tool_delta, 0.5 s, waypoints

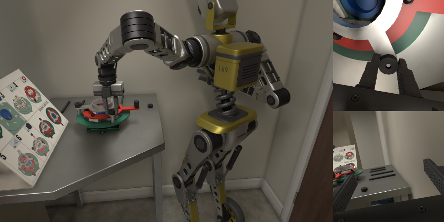R 185 376 1233, -97 -24 3, 5 -5 100, 110. L -227 404 833, 0 100 0, 100 0 -1, 29. Base. Camera 514, 0 44 90, 100 1 0

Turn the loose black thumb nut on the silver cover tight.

R500500500 L500500500500500627472 B500500500
